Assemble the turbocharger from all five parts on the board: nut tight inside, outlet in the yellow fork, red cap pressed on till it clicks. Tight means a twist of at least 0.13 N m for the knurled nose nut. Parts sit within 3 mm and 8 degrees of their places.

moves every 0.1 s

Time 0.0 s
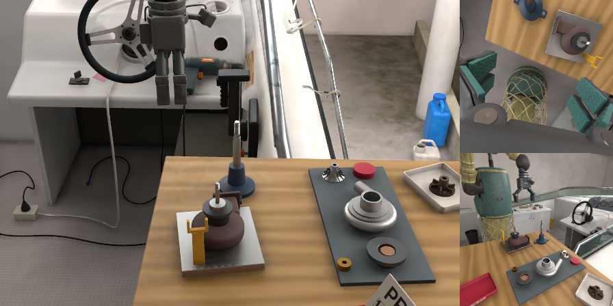C533 R474626500499600501510501400112e408493433

hold
B504500506
B514500520
R501501502 B526501538
B535502552
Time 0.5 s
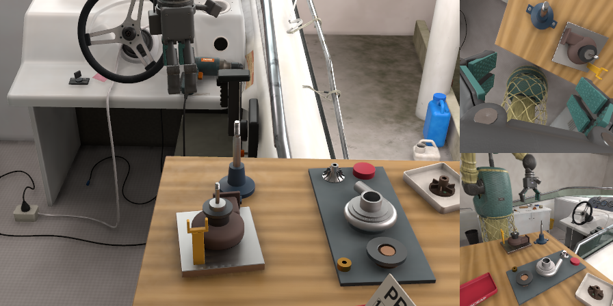C533 R478626514500600501518501402112e416493440

B540502557
B539502555
B533502548
R499499500 B523501533
B511500514
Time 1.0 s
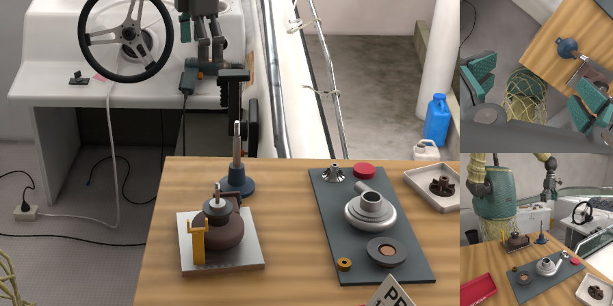C533 R486626544499600500534500406112e437493462

R498498497
R498498496
hold
hold
hold
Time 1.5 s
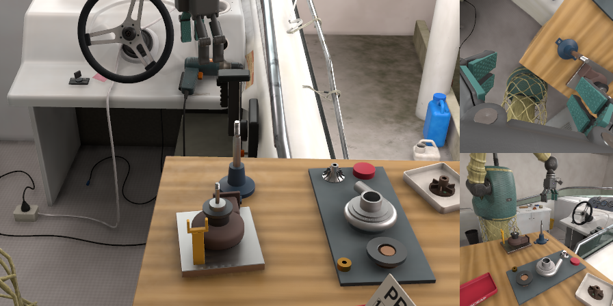C533 R486626543499600500534501406112e438493462

hold
hold
hold
hold
R504501496500500500478
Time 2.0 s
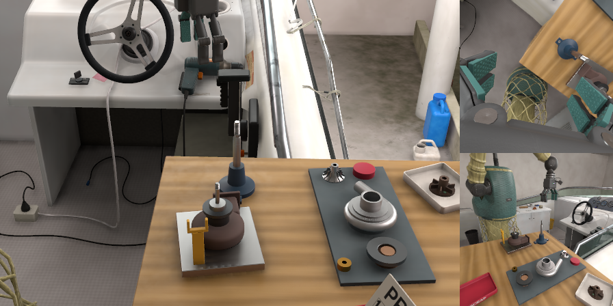C533 R485626543499600500534501406112e438493462

R510502490
R520505481500498500500
R528507473500496500500
R533509467500495500500
R535511465500493500500
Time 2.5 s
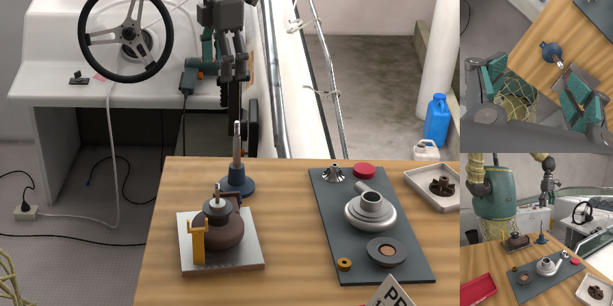C533 R499630530499600501540501408090e445495454

R536512465500492500500e527512472
R537513465499492499500e526513472
R537513465499492499500e524513474
R536514465500492500500
R535514466500492500500
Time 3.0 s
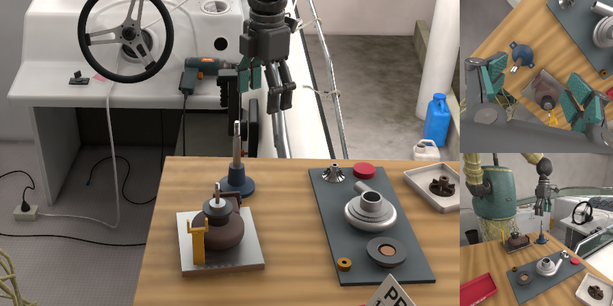C533 R519637511499600501554501416090e460503439

R536516465499492499500
R536516466499491499500
R535516466500491499500
R535517466500492499500e521521474
R535518465500492500500
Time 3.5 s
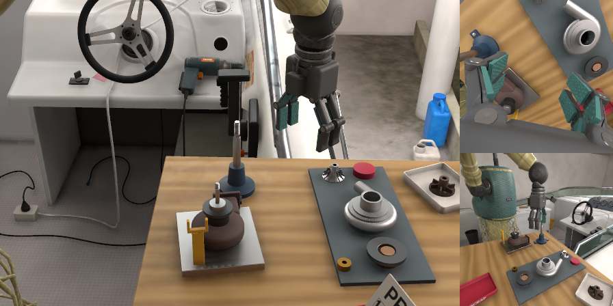C533 R538646492499600501567501425090e471513425

R534520466500492500500
R534520467499492499500
R533521468499492499500
R533523469500492499500e518527480
R533525468500492499500e519530479
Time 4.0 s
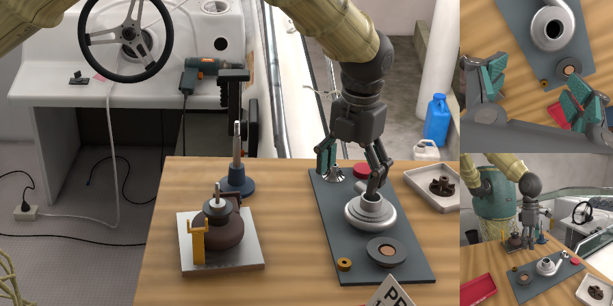C533 R557658474500600500578501437090e482527413

R532527469500492500500
R529529472500492500500
R525531476499493499500
R519530483499495499500
R513527489500498499500
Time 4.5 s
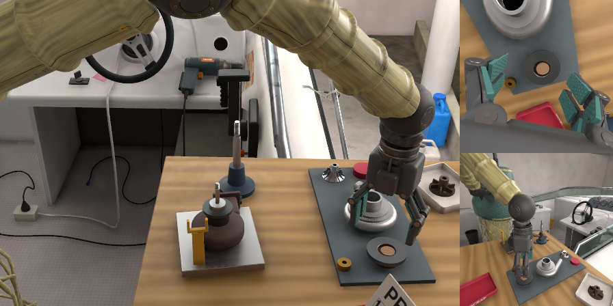C533 R570674460499600500585501447090e491543407

R506520495
R502512498
R499505501
hold
hold
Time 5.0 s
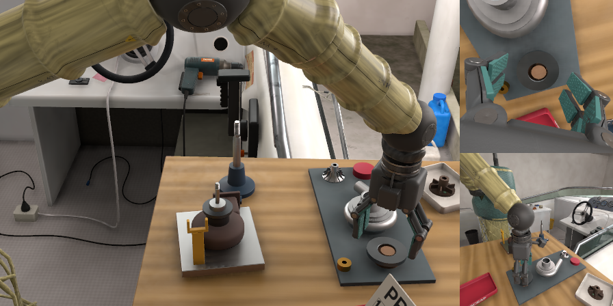C533 R571679459500600500585500447090e493547407

hold
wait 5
R500503501
R501507501
R501511500
R501513500e504510499
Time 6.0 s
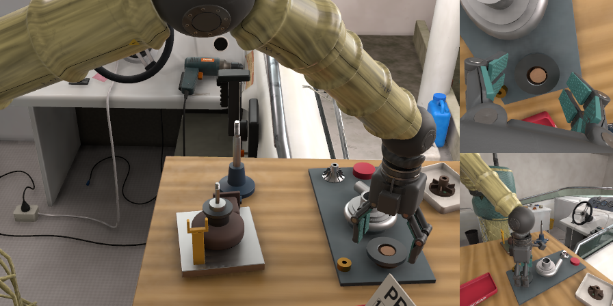C533 R572683460500600500585500447090e494548408

R500511500
R500507500
R500502501
hold
hold
hold
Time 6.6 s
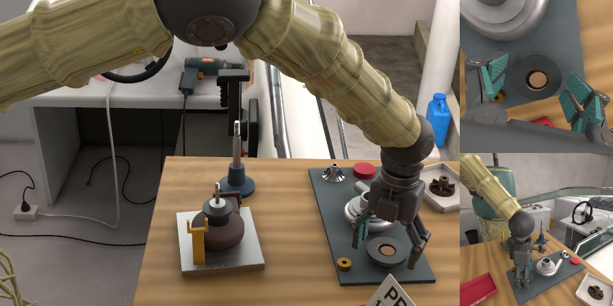C533 R572686460500600500585500447090e495551408

R500500500500499500476
hold
hold
hold
hold
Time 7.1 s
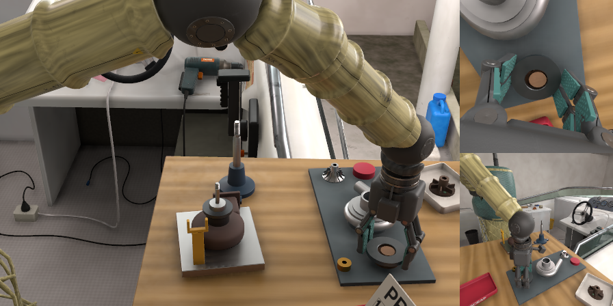C533 R572686459500600500585500447070e495551408

R499499500500500500494
R499496500
R500490500
R495481502
R486472503
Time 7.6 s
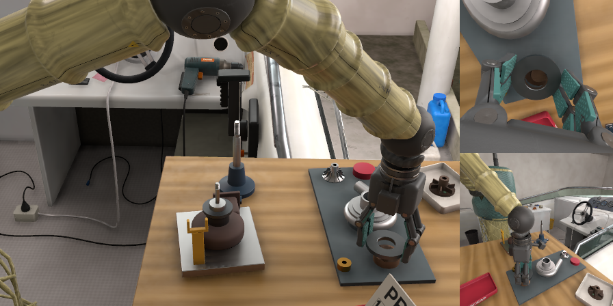C533 R570680460500600500585500447070e494548407

R474467505
R463467506
R456471508e477465493
R453474509e477466493
R451477508e476467495
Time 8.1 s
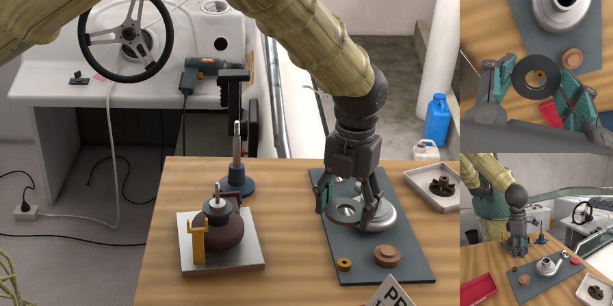C533 R549664464501600500585499447070e482530404

R451480508e476469497
R450481509e475471499
R449482509e475472500
R448484510e475473502
R448486510e475474503
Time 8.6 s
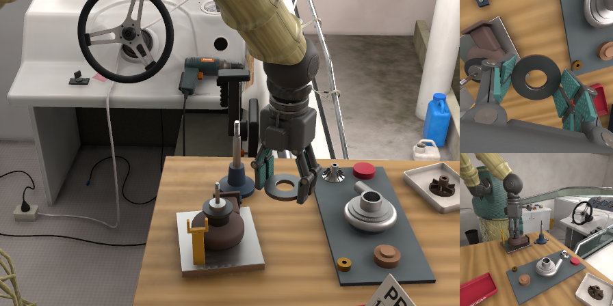C533 R525656468501600500585500447070e468513404

R448488509e476476504
R448490509e477478506
R453494509e480482508
R461499508e485487509
R472504506e492492509
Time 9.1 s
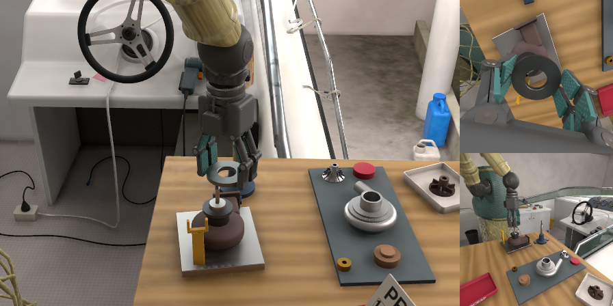C533 R499652472500600500585500447070e456502409

R484507503e499497507
R493506501e502500504
R497503500e501501501
Re500501499
hold
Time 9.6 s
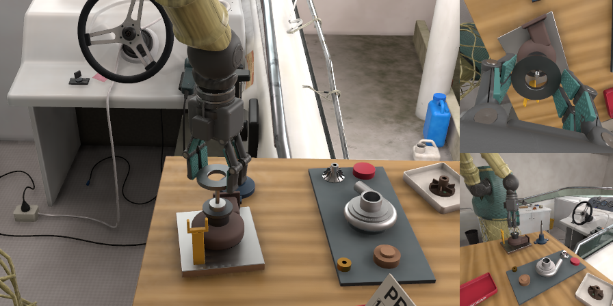C533 R495654473500600500585500447070e456501411

hold
R500505500
R500512500
R500520500500500499500
R500525500
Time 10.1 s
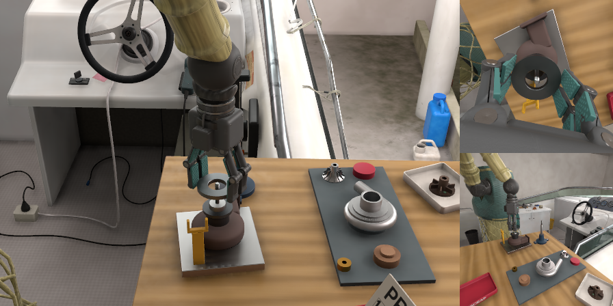C533 R495659473500600500585500447070e459503415

R500523500
R500518500
R500512500
R499508500
R500506500
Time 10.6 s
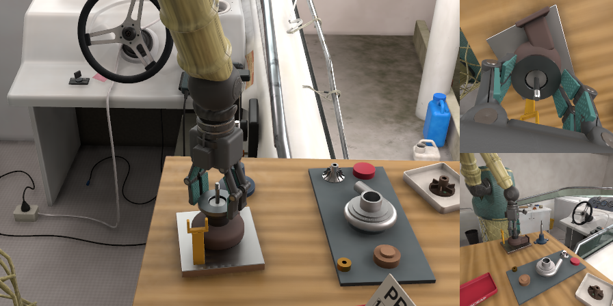C533 R495669473500600500585499447070e463506422

R500505501
hold
hold
R499501501500500500514
hold
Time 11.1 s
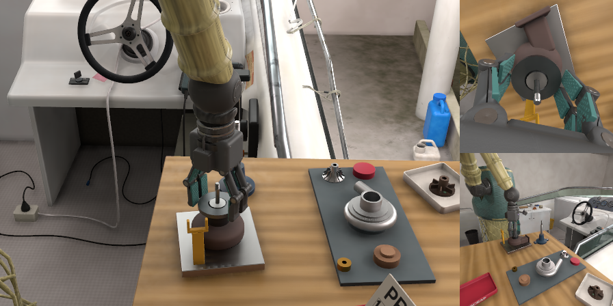C533 R495670473500600500585500447083e464507423

hold
R500499500
R500498500
R500493500e498498492
R501488501e495496488
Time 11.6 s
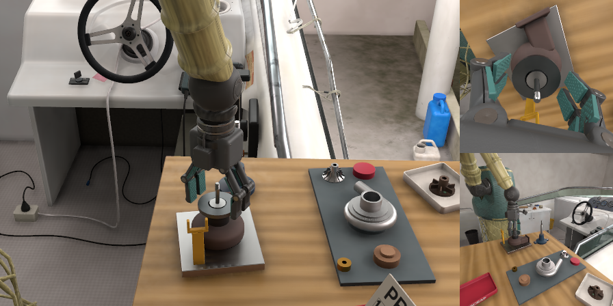C533 R495668473500600500585500447084e464506422

R505485504e495497489
R511486510e499500493
R522491520e509507500
R533496529e517515508
R540501534e522520515
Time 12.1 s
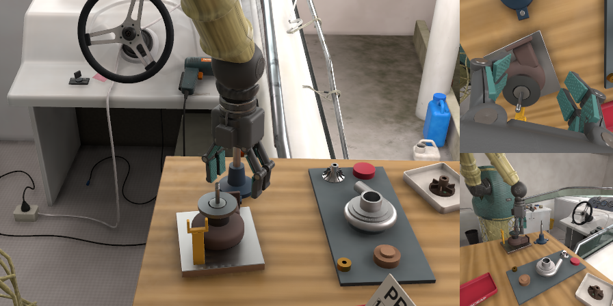C533 R506663483500600499585500447084e466508421

R542504536e524523518
R541505536e524524520
R541507536e523526522
R542508536e522527524
R542509536e522528525
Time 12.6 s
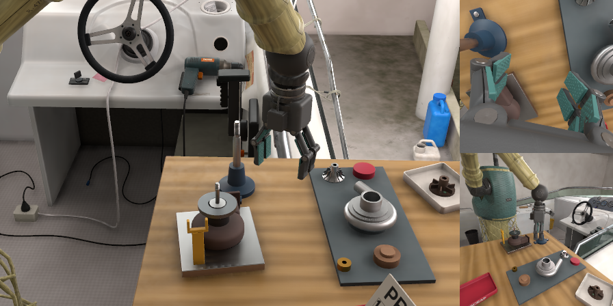C533 R529666502499600499585500447084e479522432

R541510536e521530525
R541511536e520532526
R540513535e518533527
R539513533e517533527
R533513529e514531524
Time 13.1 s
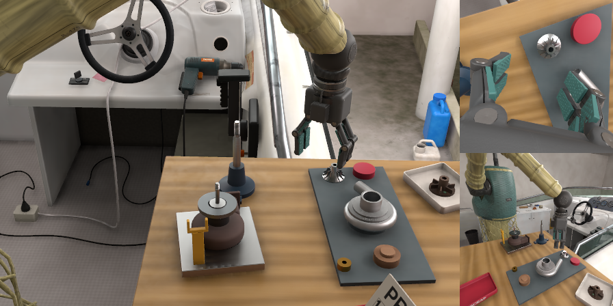C533 R549672519499600499585500447084e490540446

R526512523
R517510515
R510507509
R504504503
hold
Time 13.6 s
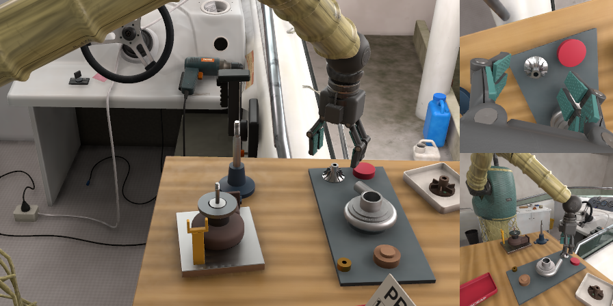C533 R558677526500600500585500447084e494549452

hold
hold
R499502499500500500460
R499506498500500500460
R499510499500500500460
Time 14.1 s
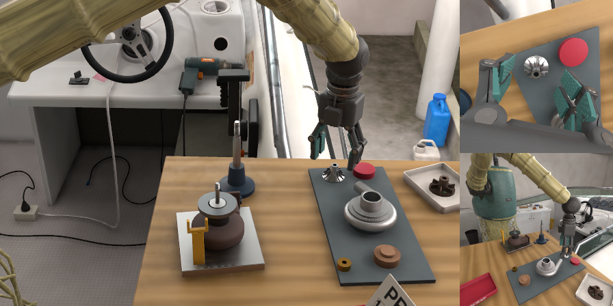C533 R557679526500600500585500447061e494550452

R500511500500500500461
R500509500
R500506500
R499503500
hold
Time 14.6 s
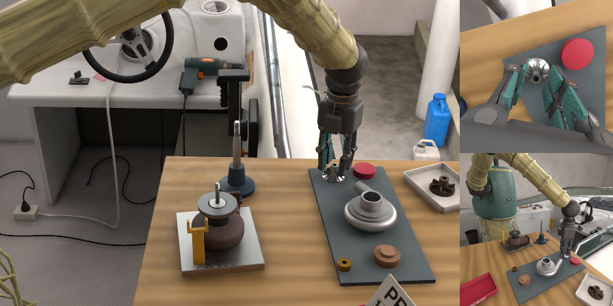C533 R557682526500600500585500447034e495552453

hold
R500500500
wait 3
R499500500500500500474
hold
R500499500
hold
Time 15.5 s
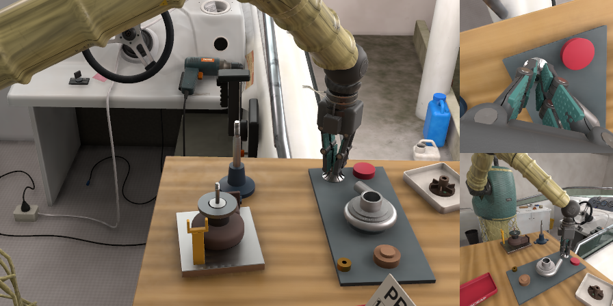C533 R557683525500600500585500447010e495552453

hold
hold
R500496500500500500497
R500490500500500500497
R495483497500500500497
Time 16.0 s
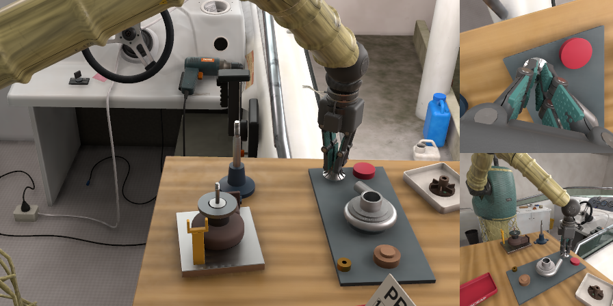C533 R558681525500600500585500447010e494551453

R488477490500500500497
R479472482e488469478
R470471474e484463471
R464472469e481460469
R462473467e478461469
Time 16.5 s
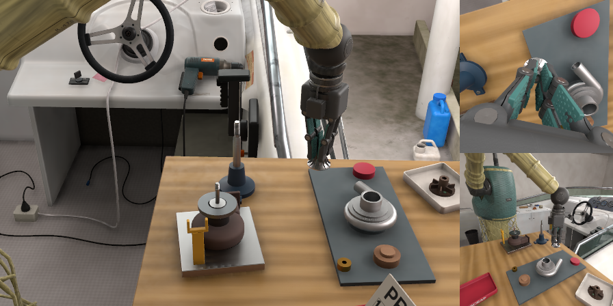C533 R545667515500600500585500447009e487534441

R461475467e477463469
R461477467e476466469
R460477467e475468469
R459478466e473470468
R459480465e472471468
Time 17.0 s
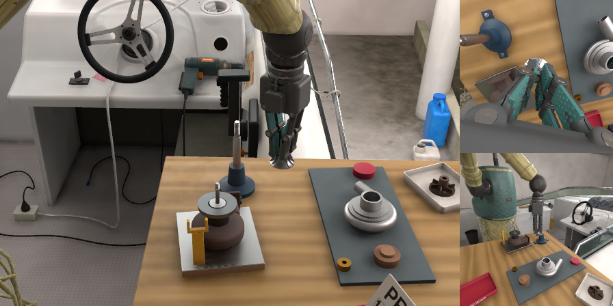C533 R524654497501600500585500447009e473515425

R460481465e471474468
R460483465e470476469
R459485466e469478469
R462488468e471481472
R467493472e476486477
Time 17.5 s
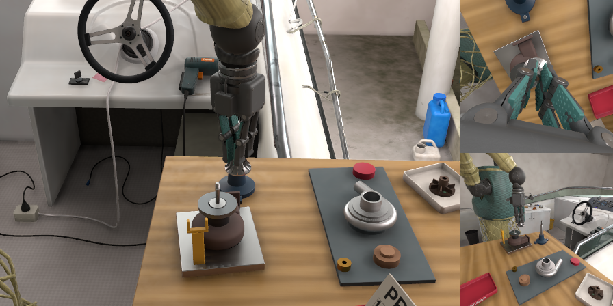C533 R502646479501600500585500447009e456502408

R476499480e485491485
R486504489
R494506495
hold
hold
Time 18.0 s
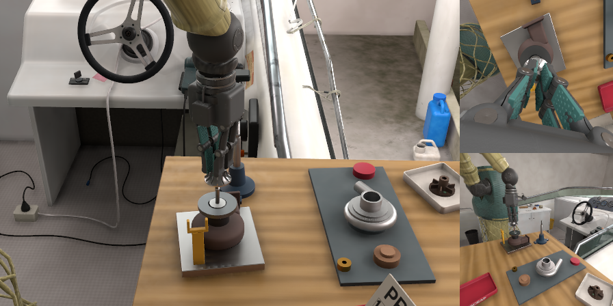C533 R495647472500600500585500447009e452500405

hold
R499502500
R499504500
R499505500
R499504500
